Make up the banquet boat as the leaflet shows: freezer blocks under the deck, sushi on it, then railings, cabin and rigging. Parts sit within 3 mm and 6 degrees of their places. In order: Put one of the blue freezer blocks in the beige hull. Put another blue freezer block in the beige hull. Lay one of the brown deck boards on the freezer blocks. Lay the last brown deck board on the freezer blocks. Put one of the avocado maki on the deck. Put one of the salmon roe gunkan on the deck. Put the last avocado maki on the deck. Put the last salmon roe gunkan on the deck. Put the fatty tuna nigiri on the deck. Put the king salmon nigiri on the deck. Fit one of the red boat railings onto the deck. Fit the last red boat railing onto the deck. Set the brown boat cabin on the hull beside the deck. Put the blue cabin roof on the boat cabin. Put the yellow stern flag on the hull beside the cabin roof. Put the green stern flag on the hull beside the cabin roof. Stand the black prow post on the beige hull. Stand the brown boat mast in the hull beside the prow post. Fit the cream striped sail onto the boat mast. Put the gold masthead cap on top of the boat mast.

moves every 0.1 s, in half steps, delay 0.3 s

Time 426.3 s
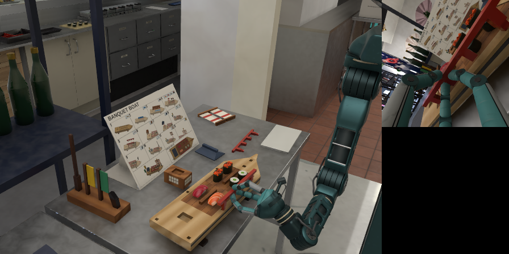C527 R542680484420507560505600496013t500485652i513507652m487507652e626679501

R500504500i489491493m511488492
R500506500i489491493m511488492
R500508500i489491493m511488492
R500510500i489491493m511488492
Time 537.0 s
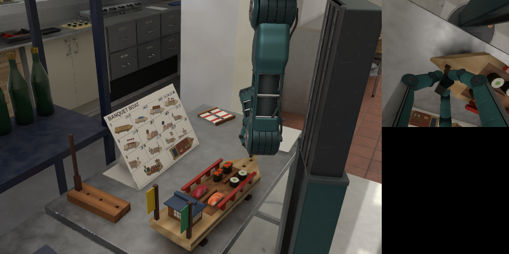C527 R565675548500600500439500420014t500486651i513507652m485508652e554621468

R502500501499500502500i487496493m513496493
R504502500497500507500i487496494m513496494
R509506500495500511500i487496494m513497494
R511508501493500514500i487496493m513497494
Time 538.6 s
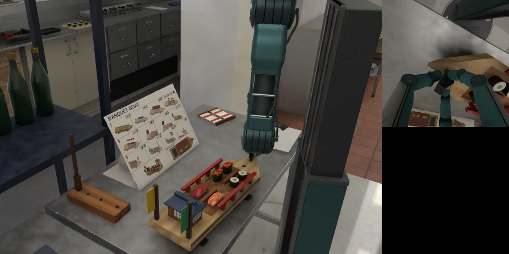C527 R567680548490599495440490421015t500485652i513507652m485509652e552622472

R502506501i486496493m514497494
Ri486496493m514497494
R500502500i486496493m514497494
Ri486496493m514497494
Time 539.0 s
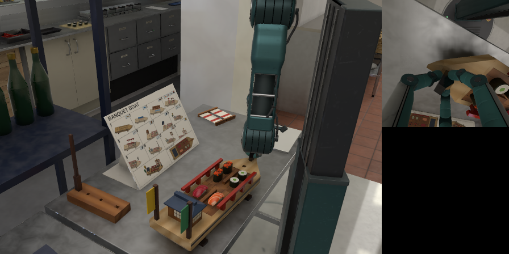C527 R567682548490599495440490421015t500485652i513507652m485509652e552622472

Ri486496493m514497494
Rt500501499i493498497m507498497
Rt500499500i499500500m501500500
Ri501500500m499500500
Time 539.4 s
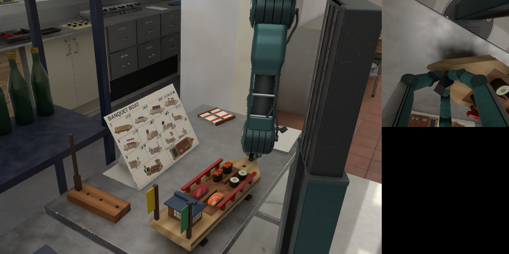C527 R567682548490599495440490421015t500485652i513507652m485508652e552622472

Rt500498500i501501500m499501500
Rt500498500i502501499m498501499
Rt500497500i502501499m498501499
Rt500491500i509505499m492504499
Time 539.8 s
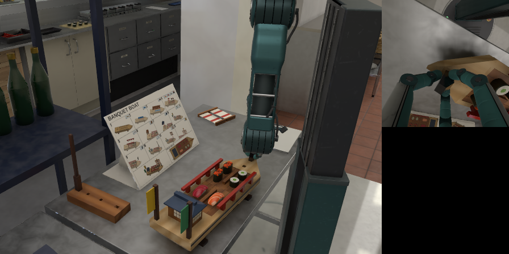C527 R567682548490599495440490421018t500484652i514508653m484509653e552622472

Rt500490500i509505500m492505500
Rm494503501
hold
hold
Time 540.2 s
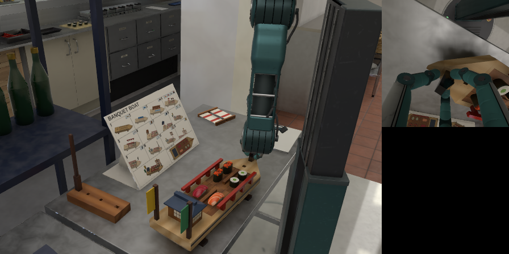C527 R567682548490599495440490421028t500478652i519511652m480512652e552622472

Rt500499501
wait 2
R500490500
R500476500
R500458500
R497442501501502503500
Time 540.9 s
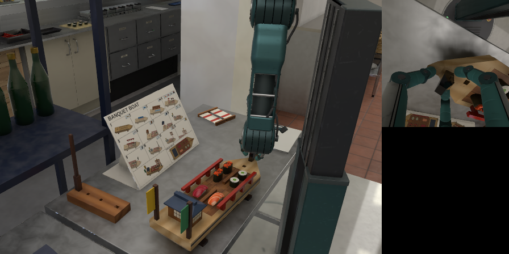C527 R567682548490599495440490421040t500471653i524514652m476514653e552622472

R481430507507508512500
R461426512515514525500
R446430516521520535500
R435434520522524542500
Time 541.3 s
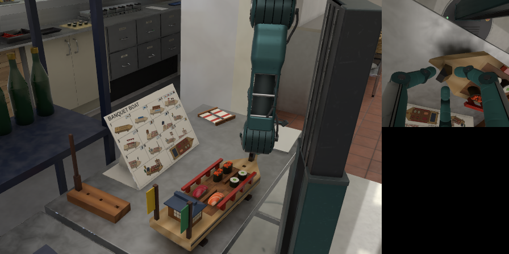C527 R566674548489599496440490421040t500471653i524514652m476514653e552622472

R428434521521526548500
R423434523521526552500
R420434524520524556500
R417434525516522559500
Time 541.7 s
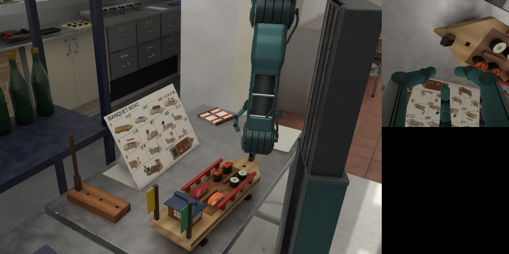C527 R555658552467593513431486429040t500471653i524514652m476514653e551621470

R415432524510520562500
R414430523506518565500
R409426523503516568500
R406424524500512569500
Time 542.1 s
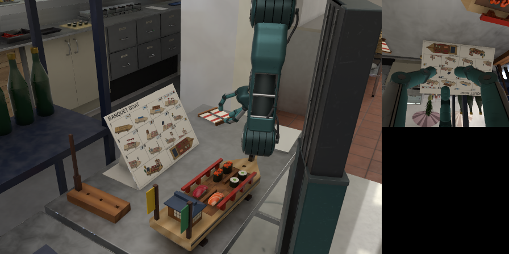C527 R536643558437570534429466438040t500471653i524514652m476514653e551621467

R406424526495508571500
R404422525490506573500
R404420525485502573500
R402420524480498575500
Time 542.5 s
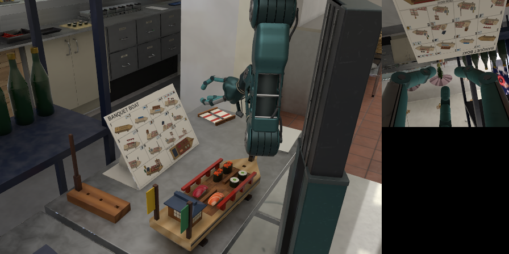C527 R516625563417532545446436445040t500471653i524514652m476514653e554621467

R402422524474496572500
R403422522471492570500
R406422521467490569500
R409424518463488567500
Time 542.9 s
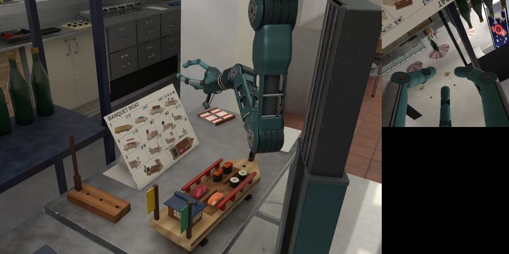C527 R495607568412489546488412455040t500471653i524514652m476514653e557622474

R417432516462488560500
R428442512467488551500
R449458509476490535500
R471474506486494520500
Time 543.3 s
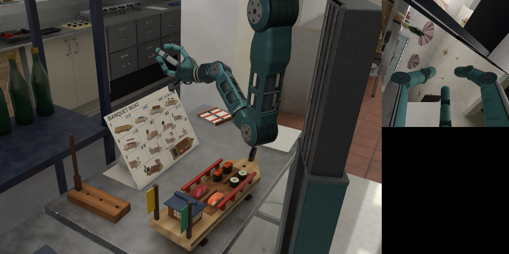C527 R475589573424457548538410479040t500471653i524514652m476514653e554623487

R486486502493496510500
hold
hold
hold
